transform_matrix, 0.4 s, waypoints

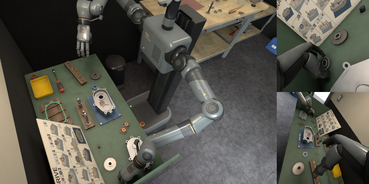R 467 -189 1107, 1 -1 -100, 57 82 0, 96, tips 17 -13 122, 29 106 123, 6 107 125, -18 107 121. L 574 511 838, 3 21 -98, -100 -2 -3, 32, tips 17 -13 124, 27 -80 125, 6 -44 75, -13 -40 67. Base. Camera 678 600 1807, -37 -44 -82, -85 52 10
right matrix: -0.819 0.574 0.006 0.467 0.574 0.819 -0.005 -0.189 -0.008 -0.001 -1.000 1.107; gripper: 0.096; thumb: 0.017 -0.013 0.122; index: 0.029 0.106 0.123; middle: 0.006 0.107 0.125; ring: -0.018 0.107 0.121
left matrix: 0.026 -0.999 0.027 0.574 -0.979 -0.020 0.205 0.511 -0.205 -0.032 -0.978 0.838; gripper: 0.032; thumb: 0.017 -0.013 0.124; index: 0.027 -0.080 0.125; middle: 0.006 -0.044 0.075; ring: -0.013 -0.040 0.067
base: 0.000 0.000 0.000

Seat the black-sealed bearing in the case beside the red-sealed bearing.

right index: 0.029 0.106 0.124
left matrix: 0.026 -0.999 0.027 0.574 -0.979 -0.020 0.205 0.511 -0.204 -0.031 -0.978 0.837; gripper: 0.027; thumb: 0.017 -0.016 0.124; index: 0.026 -0.072 0.125; middle: 0.006 -0.044 0.074
base: 0.000 0.000 0.001
